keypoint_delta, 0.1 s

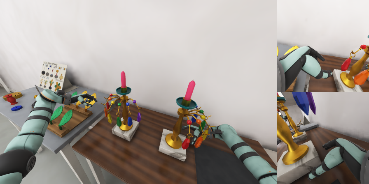R 292 494 361, -81 49 -33, -38 0 93, 81, tips 13 -11 103, 18 87 105, 3 89 105. L -267 332 460, 86 49 -15, -17 0 -99, 23, tips 13 -15 104, 13 -64 106, 6 -37 62. Base. Head -5 14. Camera 521, 1 48 88, 100 -2 0

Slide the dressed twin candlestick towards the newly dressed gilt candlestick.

R489503494497500505501500496t500500500i500502499m500500500 L500500500501500504499500495t500500500i500500500m500500500 B500500500 E501500
